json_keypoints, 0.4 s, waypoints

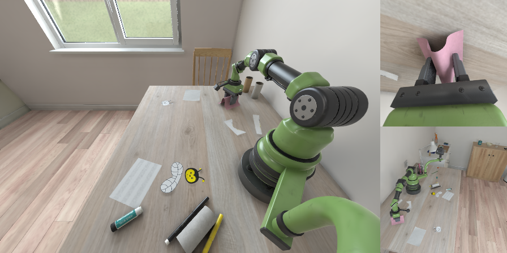R 310 -318 27, 0 0 -100, 94 -33 0, 37. Camera 55 318 412, 49 -55 -68, -75 -66 0
{"arm": {"points": [310.0, -318.1, 146.9, 282.9, -308.6, 26.9, 337.0, -327.6, 26.9]}}

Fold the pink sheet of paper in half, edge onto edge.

{"arm": {"points": [310.0, -317.9, 159.2, 292.2, -311.8, 39.2, 327.6, -324.2, 39.2]}}
